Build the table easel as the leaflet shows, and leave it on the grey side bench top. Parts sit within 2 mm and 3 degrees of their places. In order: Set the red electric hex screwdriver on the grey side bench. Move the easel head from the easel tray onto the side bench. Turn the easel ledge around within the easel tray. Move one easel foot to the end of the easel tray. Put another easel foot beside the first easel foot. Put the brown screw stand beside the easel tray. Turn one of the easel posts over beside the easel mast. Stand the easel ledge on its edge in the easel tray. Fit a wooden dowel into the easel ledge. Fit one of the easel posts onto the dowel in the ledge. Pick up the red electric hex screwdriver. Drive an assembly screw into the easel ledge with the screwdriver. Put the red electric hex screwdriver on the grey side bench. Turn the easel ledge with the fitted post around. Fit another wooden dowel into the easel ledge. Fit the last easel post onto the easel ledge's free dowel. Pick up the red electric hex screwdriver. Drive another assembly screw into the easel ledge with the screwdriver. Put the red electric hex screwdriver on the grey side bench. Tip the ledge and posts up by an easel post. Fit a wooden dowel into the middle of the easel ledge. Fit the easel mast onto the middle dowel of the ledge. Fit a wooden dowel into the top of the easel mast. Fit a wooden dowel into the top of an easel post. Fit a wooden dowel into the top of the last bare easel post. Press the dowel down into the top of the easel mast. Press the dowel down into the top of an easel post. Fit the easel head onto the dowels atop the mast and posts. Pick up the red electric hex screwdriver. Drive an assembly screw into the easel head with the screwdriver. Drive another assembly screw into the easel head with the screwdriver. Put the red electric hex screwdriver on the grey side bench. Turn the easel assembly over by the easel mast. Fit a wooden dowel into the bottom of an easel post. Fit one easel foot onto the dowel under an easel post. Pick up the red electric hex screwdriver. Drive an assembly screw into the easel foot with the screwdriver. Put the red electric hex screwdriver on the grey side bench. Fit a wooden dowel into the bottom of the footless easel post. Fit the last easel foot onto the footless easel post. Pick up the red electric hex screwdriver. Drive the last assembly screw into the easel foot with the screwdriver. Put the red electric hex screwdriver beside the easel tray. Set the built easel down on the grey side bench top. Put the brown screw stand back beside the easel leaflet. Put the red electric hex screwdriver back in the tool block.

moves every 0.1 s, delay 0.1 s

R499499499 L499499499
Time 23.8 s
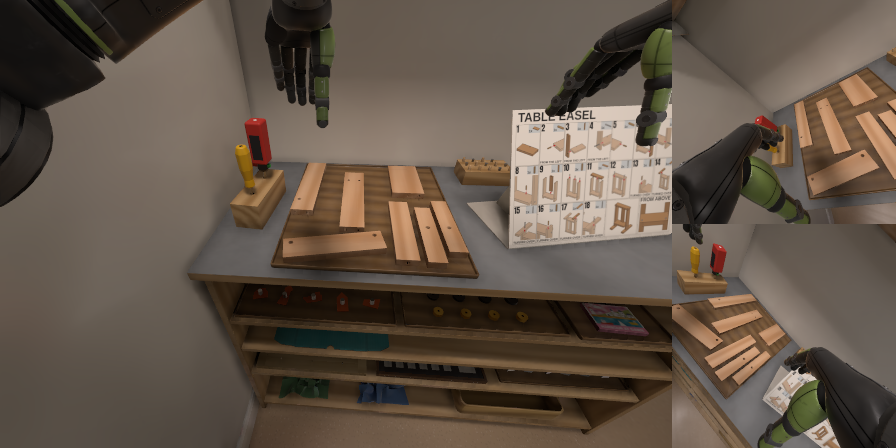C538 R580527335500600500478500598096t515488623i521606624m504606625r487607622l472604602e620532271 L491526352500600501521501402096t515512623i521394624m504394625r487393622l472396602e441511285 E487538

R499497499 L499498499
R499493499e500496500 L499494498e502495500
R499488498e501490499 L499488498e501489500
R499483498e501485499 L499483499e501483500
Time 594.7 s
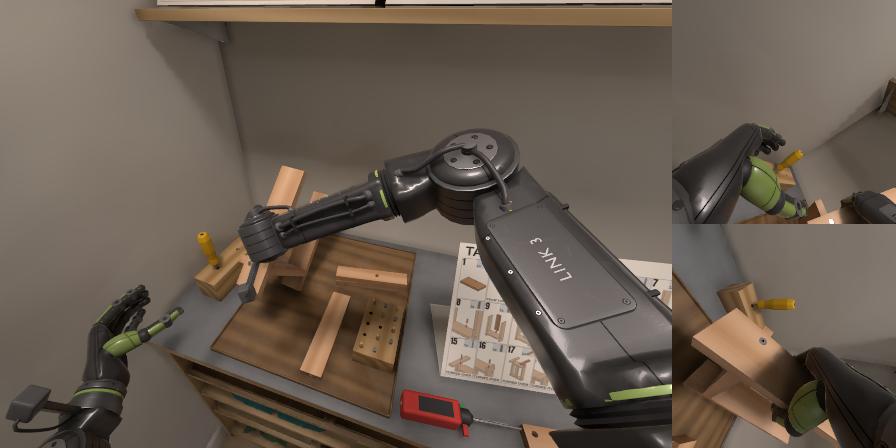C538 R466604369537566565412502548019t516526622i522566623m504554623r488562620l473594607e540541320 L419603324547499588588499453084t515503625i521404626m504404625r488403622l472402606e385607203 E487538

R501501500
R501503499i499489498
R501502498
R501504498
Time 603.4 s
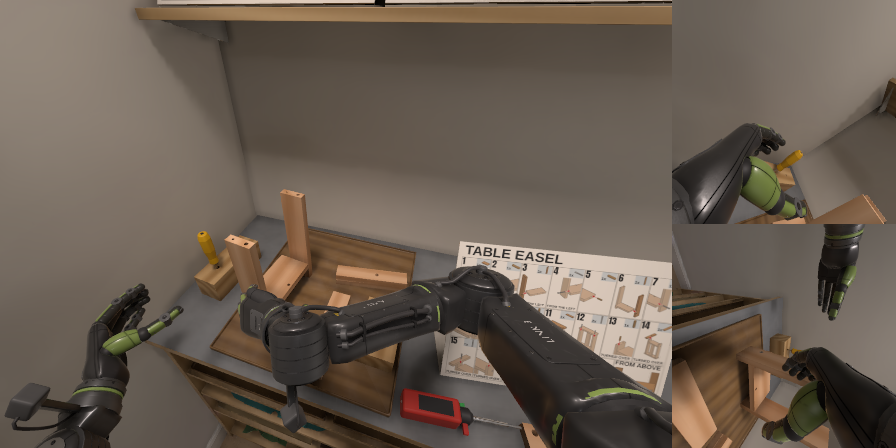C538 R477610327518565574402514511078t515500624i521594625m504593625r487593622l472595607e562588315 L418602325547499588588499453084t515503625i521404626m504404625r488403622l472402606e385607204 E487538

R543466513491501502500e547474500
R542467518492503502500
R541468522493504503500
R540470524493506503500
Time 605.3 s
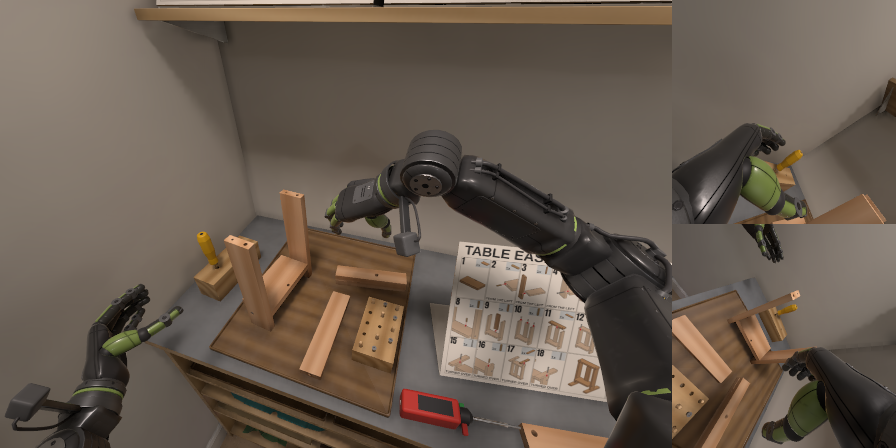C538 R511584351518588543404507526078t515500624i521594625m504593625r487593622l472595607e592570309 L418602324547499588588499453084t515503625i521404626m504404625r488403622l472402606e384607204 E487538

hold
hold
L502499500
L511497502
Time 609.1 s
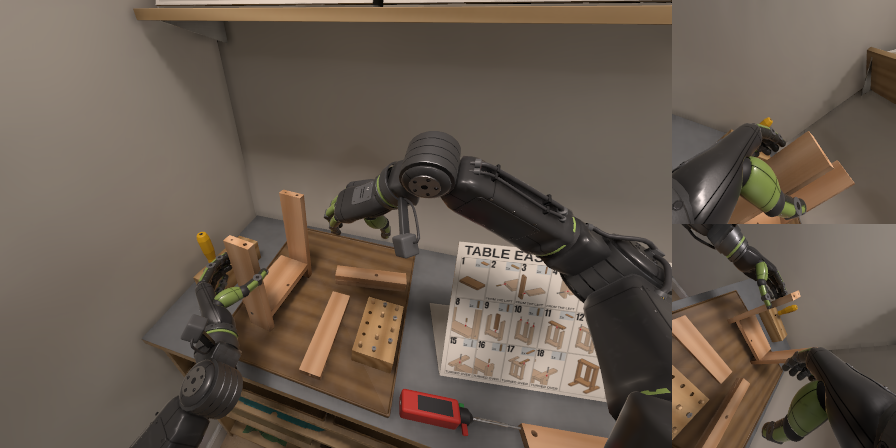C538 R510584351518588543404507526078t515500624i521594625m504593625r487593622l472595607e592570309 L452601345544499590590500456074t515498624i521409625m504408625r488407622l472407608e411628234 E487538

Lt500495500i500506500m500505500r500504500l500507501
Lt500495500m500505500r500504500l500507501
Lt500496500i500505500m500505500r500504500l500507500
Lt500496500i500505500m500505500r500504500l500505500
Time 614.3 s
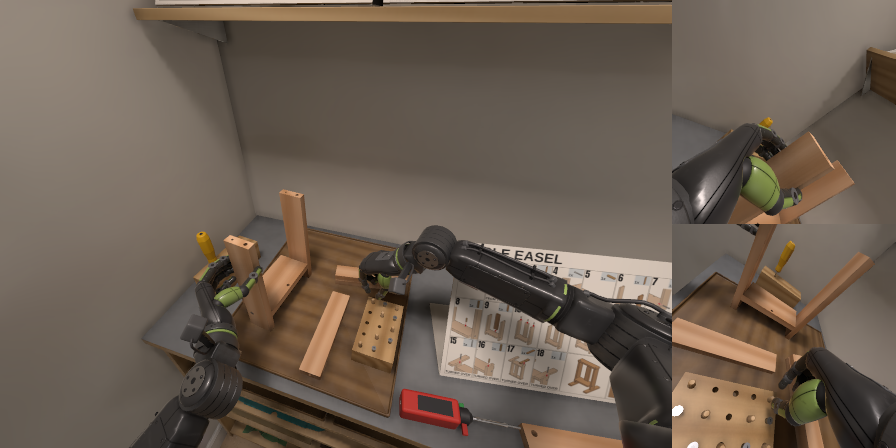C538 R521634353500600500421500562005t515532625i516561625m506544575r490540566l478539560e602589294 L452601345544499590590501456053t515487625i521419625m504419625r488419622l473424609e411628234 E487538

hold
hold
hold
hold
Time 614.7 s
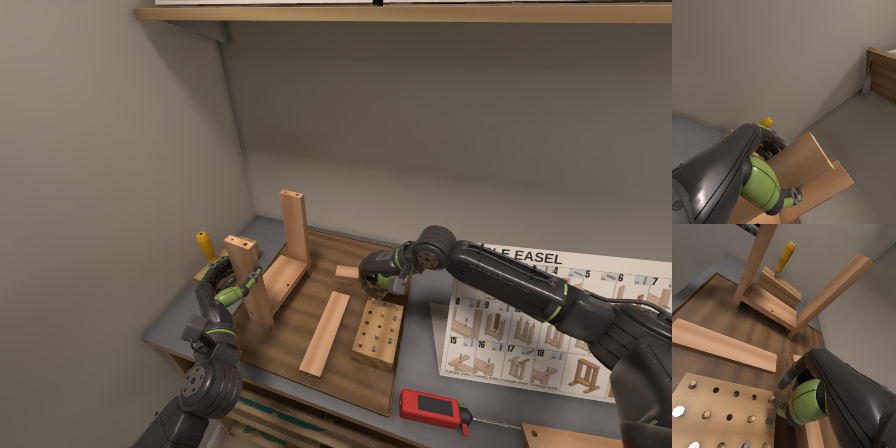C538 R520634353500600500421500562005t515532625i516561625m506544575r490540566l478539560e602589294 L452601345544499590590501456053t515487625i521419625m504419625r488419622l473424609e411628234 E487538

hold
hold
hold
hold
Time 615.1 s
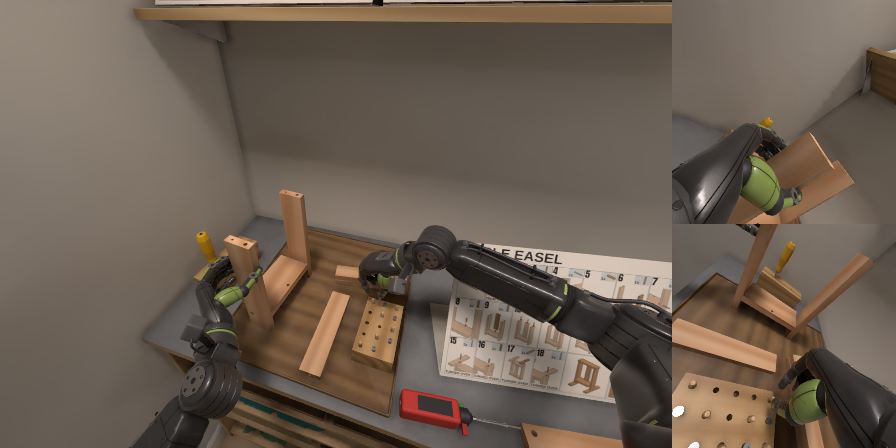C538 R520634353500600500421500562005t515532625i516561625m506544575r490540566l478539560e602589294 L452601345544499590590501456053t515487625i521419625m504419625r488419622l473424609e411628234 E487538

hold
hold
hold
R502507500
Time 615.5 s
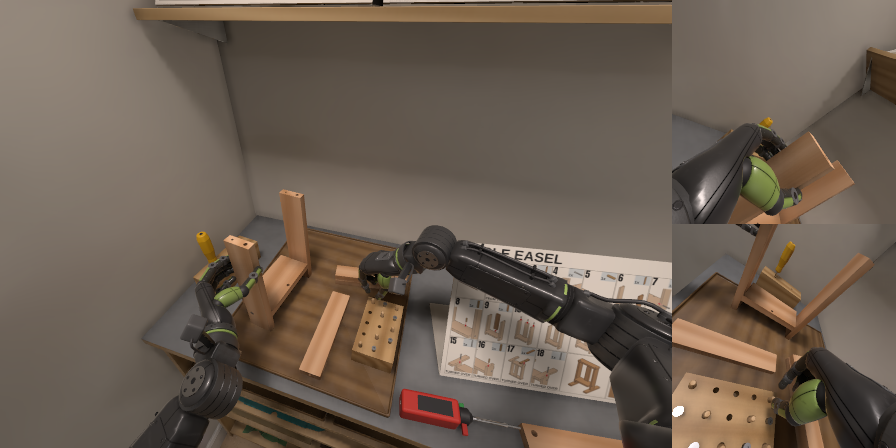C538 R520634353500600500421500562005t515532625i516561625m506544575r490540566l478539560e602589294 L452601345544499590590501456053t515487625i521419625m504419625r488419622l473424609e411628234 E487538

R503515501
R502516500
R501513500
R500510499
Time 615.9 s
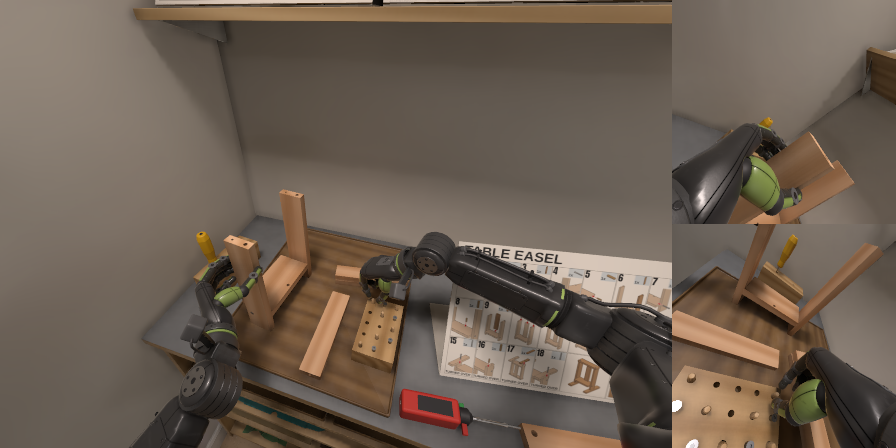C538 R521639354500600500421500562005t515532625i516561625m506544575r490540566l478539560e601591293 L452601345544499590590501456053t515487625i521419625m504419625r488419622l473424609e411628234 E487538

R500506499
hold
Rt500501499
Rt499507499i500495500 Lt503448480m501518496
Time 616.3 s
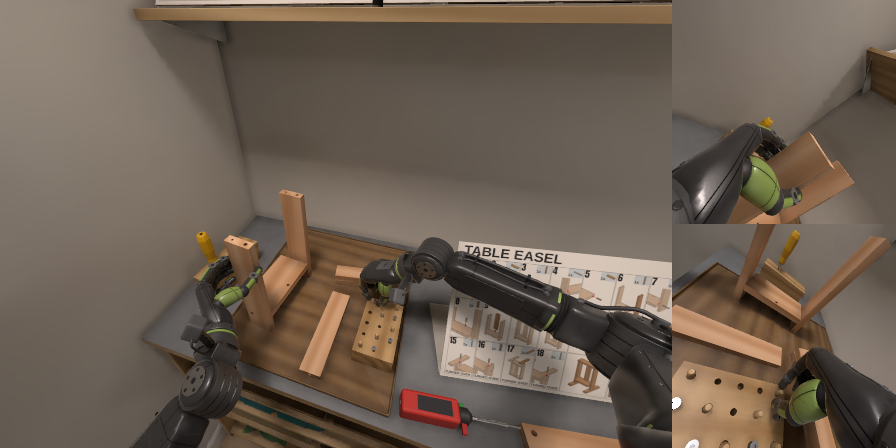C538 R521641354499600500421500562005t515532625i516561625m506544575r490540566l478539560e601592293 L452601345544499590590501456053t515487625i521419625m504419625r488418622l473424609e411628234 E487538

Rt499506500
Ri501495500
Rt500504500i501493500
Rt501500500
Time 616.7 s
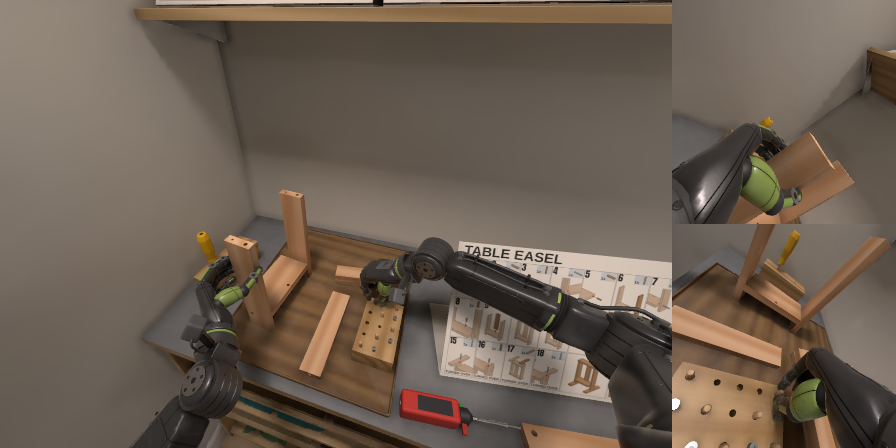C538 R521641354499600500421499562000t515537625i516558626m506544575r490540566l478539560e601592293 L452601345544499590590500456053t515487625i521419625m504419625r488419622l473424609e411628234 E487538

Rt501504499i501495498
Rt501509497i501491496m500500498r500500498l501500499
Rt501514495i502488495m500500497r500500497l501500497
Rt502515495i503486494m500500497r500500497
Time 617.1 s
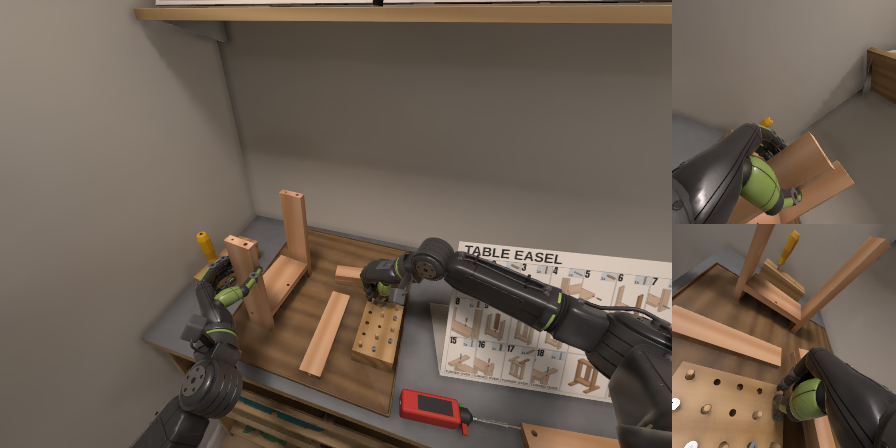C538 R521641354499600500421499562000t515538625i516556627m506544573r490540565l479539559e601592293 L452601345544499590590500456053t515487625i521419625m504419625r488419622l473424609e411628234 E487538

Rm500500497r500500497l501500497
Rm500500497r500500497
Rm500500497r500500497l501500498
Rm500500497r500500497l500500498
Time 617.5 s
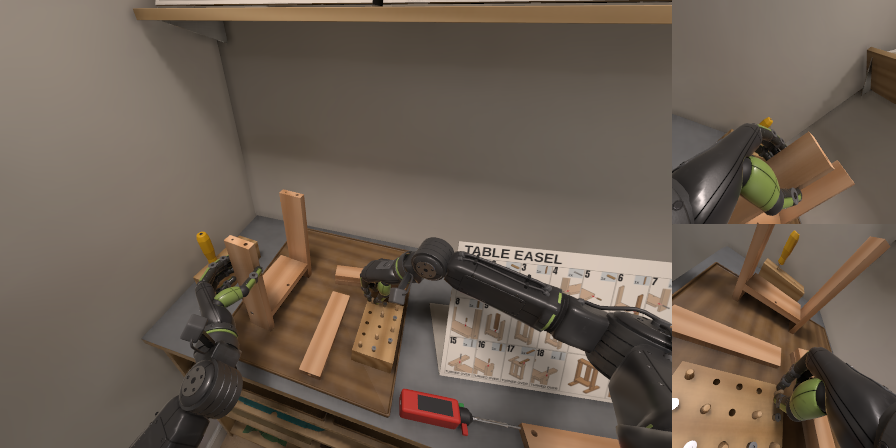C538 R521641354499600501421499562000t515539624i518556626m506544569r490540561l479539556e601592293 L452601345544499590590500456053t515487625i521419625m504419625r488418622l473424609e411628234 E487538

hold
R500502497499500499500m500500497r500501497l500501498
R500502496
R500502496499499499500m500500497l500501498
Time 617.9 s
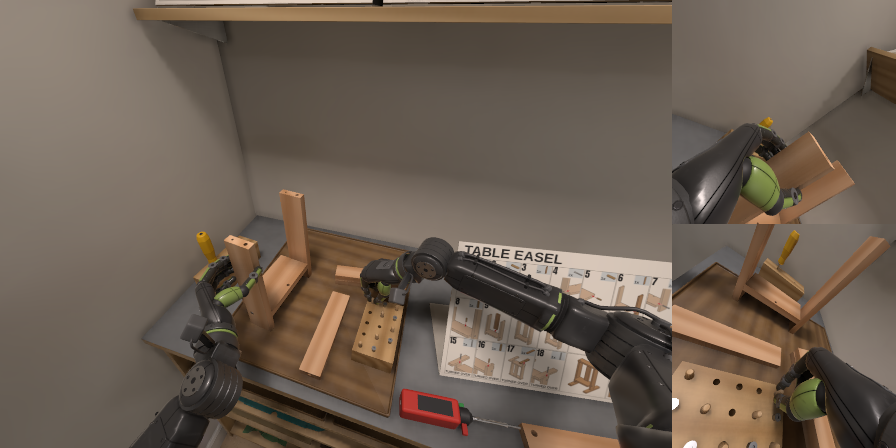C538 R521641354499600500421499562000t515539624i518556626m506544566r490541558l479540553e601592293 L452601345544499590590500456053t515487625i521419625m504419625r488419622l473424609e411628234 E487538

R500502497
Rm500501498r499501499l500501499
hold
hold
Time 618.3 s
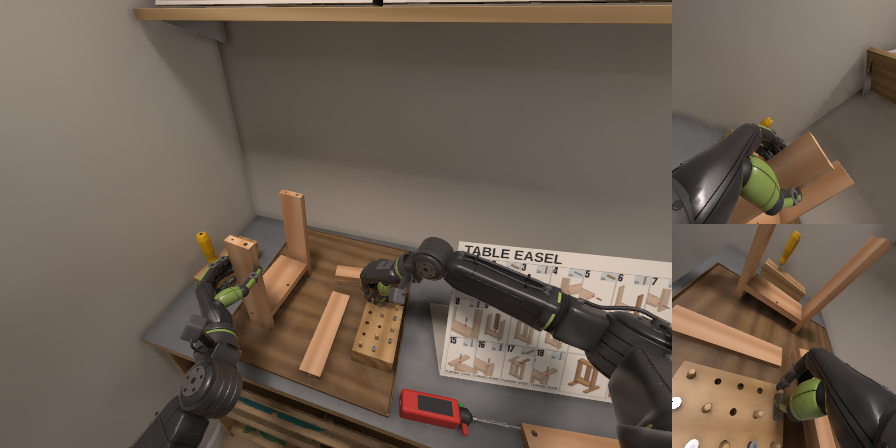C538 R521641354500600500421500561000t514539624i518556626m506544563r490541557l478541551e601592293 L452601345544499590590500456053t515487625i521419625m504419625r488419622l473424609e411628234 E487538

R500499499500500500500t503513495r500501499l500501499
hold
hold
hold
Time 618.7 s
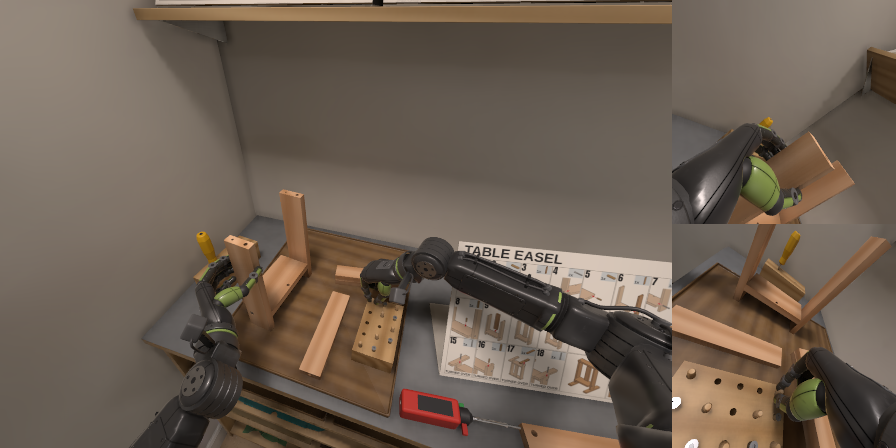C538 R521641354499600500421499561000t515539624i518556626m506545563r490542556l478542551e601592293 L452601345544499590590500456053t515487625i521419625m504419625r488419622l473424609e411628234 E487538

Rt502508498i500492497
Rt500501500i500499500
Rt500498500i500502500
Rt500497500i500504500
